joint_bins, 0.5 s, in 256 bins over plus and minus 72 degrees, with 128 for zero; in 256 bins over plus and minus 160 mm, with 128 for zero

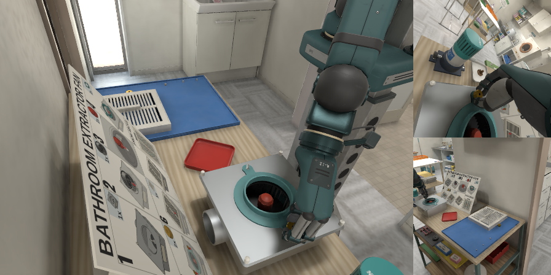R joints -37 46 93 2 -13, 572 399 100, 12 -8 -99, 67 74 2, 13, tips 13 32 124, 22 62 125, 4 59 125. Torso joints 713. Base. Camera 837 544 496, -38 -67 -64, -89 45 5

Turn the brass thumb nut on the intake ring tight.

133 126 142 108 233 0 129 129 128 128 128 128 128 128 128 128 128 128 128
